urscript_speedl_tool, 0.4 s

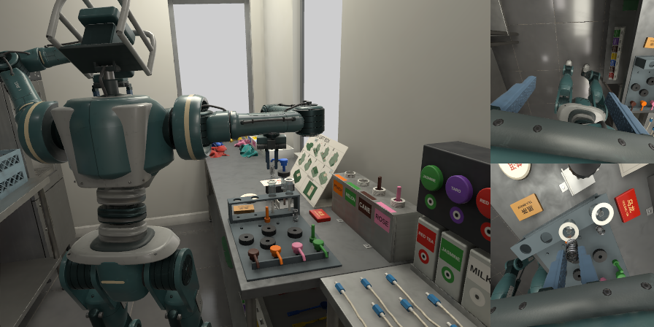R 88 364 1198, 0 100 0, 100 0 -8, 20. L -484 108 1181, 0 100 0, 100 0 -8, 110. Base. Camera 595, -1 28 96, 100 5 0

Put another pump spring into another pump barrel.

speedl(in_tool([0.035, -0.010, 0.001, 0.00, 0.00, 0.17]), a=5) # right
rq_move(214) # right
speedl(in_tool([0.000, 0.000, 0.000, 0.00, 0.00, 0.00]), a=5) # left
rq_move(0) # left
set_base([0.000, 0.000, 0.000])
